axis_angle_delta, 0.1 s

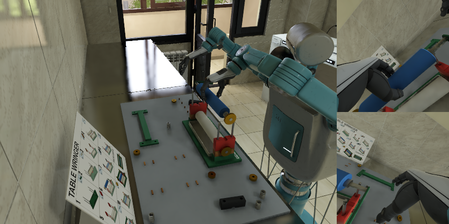R 450 -372 252, 18 21 -96, 97 -21 13, 94, tips 15 -8 124, 21 101 126, 4 102 126. L 449 -131 234, 20 3 -98, -98 -1 -20, 41, tips 15 -18 124, 22 -74 125, 5 -75 126. Base. Camera 851 747 713, -20 -84 -50, -97 25 -2

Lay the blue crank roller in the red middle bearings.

right position: -0.1 0.0 0.0; rotation: -0.61 -0.26 -0.75 0.1; gripper: 9.5; thumb: 0.0 0.0 0.1; index: 0.0 0.0 0.0; middle: 0.0 0.0 0.0
left position: -0.1 0.0 -3.3; rotation: 0.25 -0.31 -0.92 0.1; gripper: 2.7; thumb: 0.3 -3.5 -1.2; index: -0.1 2.2 -0.6; middle: 0.0 1.3 -0.4
